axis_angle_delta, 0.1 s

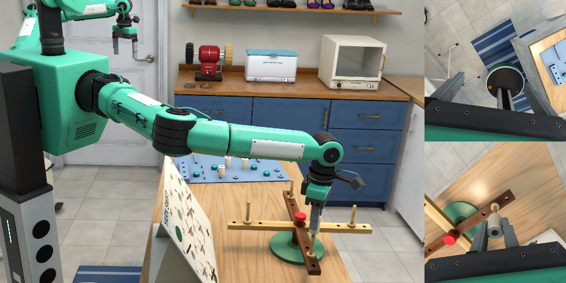R 170 -890 199, 0 0 -100, -98 -22 0, 25. L 568 251 431, 0 0 -100, 0 -100 0, 110. Base. Camera -814 -1265 818, 75 55 -37, 60 -80 4

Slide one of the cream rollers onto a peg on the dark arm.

right position: 0.0 0.0 -0.6; rotation: 0.51 -0.78 -0.36 0.1; gripper: 0.1
left position: 0.0 0.0 0.0
base: 0.0 0.0 0.0
